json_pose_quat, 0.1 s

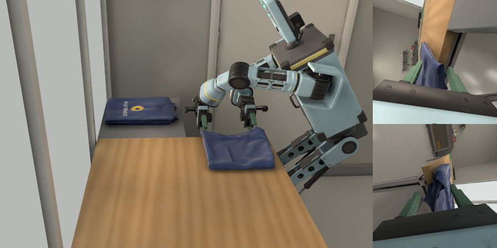R 324 213 12, -8 96 -26, -1 26 97, 74. L 556 253 15, -8 96 -25, 2 -25 -97, 61. Base. Camera 633 1889 874, 0 -89 -45, -100 -2 3
{"right": {"position": [0.324, 0.213, 0.012], "rotation": [0.027, 0.030, -0.792, -0.609], "gripper": 0.074}, "left": {"position": [0.556, 0.253, 0.015], "rotation": [0.610, -0.791, -0.031, 0.025], "gripper": 0.061}, "base": [0.000, 0.000, 0.000]}

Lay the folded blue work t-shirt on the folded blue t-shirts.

{"right": {"position": [0.323, 0.219, 0.004], "gripper": 0.070}, "left": {"position": [0.556, 0.264, 0.014], "rotation": [0.610, -0.791, -0.032, 0.026], "gripper": 0.057}, "base": [0.000, 0.000, -0.001]}
